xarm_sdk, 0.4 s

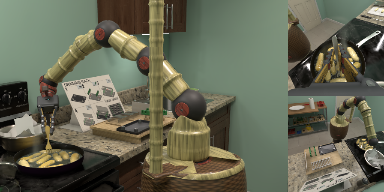R 475 388 144, -74 29 -61, 39 92 -4, 13. Base. Camera -945 852 579, 82 -54 -20, -55 -83 0
arm.set_servo_cartesian([475.1, 388.2, 144.4, -176.2, -52.5, 153.7])
arm.set_gripper_position(82)
base.move(0.0, 0.0, 0.0)

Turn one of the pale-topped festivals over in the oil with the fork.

arm.set_servo_cartesian([485.5, 385.1, 127.8, -176.1, -52.3, 153.3])
arm.set_gripper_position(0)
base.move(-0.1, 0.1, 0.0)
